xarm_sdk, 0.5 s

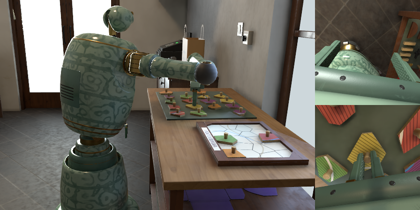R 401 -340 837, 1 0 -100, 79 61 0, 14. L 348 255 491, -1 0 -100, 65 -76 0, 110. Base. Camera -758 -1239 1243, 68 68 -28, 71 -70 2
right.set_servo_cartesian([400.6, -339.6, 837.5, 179.8, 0.3, 127.5])
right.set_gripper_position(110)
left.set_servo_cartesian([348.0, 254.9, 491.4, -179.9, 0.5, 40.2])
left.set_gripper_position(850)
base.move(0.0, 0.0, 0.0)

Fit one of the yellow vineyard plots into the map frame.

right.set_servo_cartesian([386.3, -369.8, 886.7, 180.0, -0.3, 126.6])
right.set_gripper_position(2)
left.set_servo_cartesian([347.9, 255.0, 491.4, -179.9, 0.5, 40.2])
